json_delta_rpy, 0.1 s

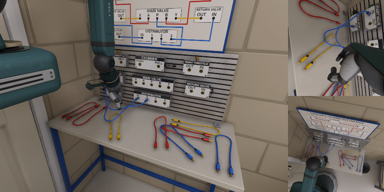R 445 -12 127, -3 -43 -90, 76 57 -30, 13, tips 18 27 106, 17 67 108, 6 44 74. Camera -61 -391 466, 82 42 -39, 47 -88 2

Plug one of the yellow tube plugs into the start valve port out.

{"arm": {"position": {"x": -2.0, "y": -0.6, "z": -2.5}, "rotation": {"roll": 1.6, "pitch": -0.8, "yaw": -3.6}}}
